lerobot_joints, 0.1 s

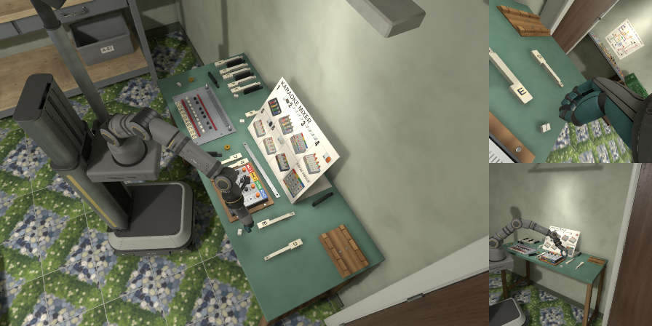R joints 34 41 1 72 -29 36 46, 535 -365 99, 0 0 -100, 48 -88 1, 7, tips 13 28 104, 21 48 105, 5 48 105. Torso joints 501. Base. Camera 497 -791 1247, 3 51 -86, 100 -5 1
{"j1.pos": 34.3, "j2.pos": 41.3, "j3.pos": 0.6, "j4.pos": 71.7, "j5.pos": -28.7, "j6.pos": 36.3, "j7.pos": 46.0, "grip.pos": 9, "thumb_x.pos": 12.9, "thumb_y.pos": 28.0, "thumb_z.pos": 104.0, "index_x.pos": 20.5, "index_y.pos": 47.7, "index_z.pos": 105.4, "middle_x.pos": 4.9, "middle_y.pos": 48.0, "middle_z.pos": 104.6, "t1.pos": 501.3, "forward.pos": 0.0, "left.pos": 0.0, "turn_left.pos": 0.0}

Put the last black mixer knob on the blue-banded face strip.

{"j1.pos": 23.1, "j2.pos": 36.7, "j3.pos": -3.8, "j4.pos": 77.9, "j5.pos": -32.2, "j6.pos": 40.2, "j7.pos": 59.4, "grip.pos": 0, "thumb_x.pos": 14.4, "thumb_y.pos": 39.2, "thumb_z.pos": 100.5, "index_x.pos": 19.0, "index_y.pos": 41.5, "index_z.pos": 103.3, "middle_x.pos": 4.5, "middle_y.pos": 43.4, "middle_z.pos": 102.7, "t1.pos": 501.2, "forward.pos": 0.0, "left.pos": 0.0, "turn_left.pos": 0.0}
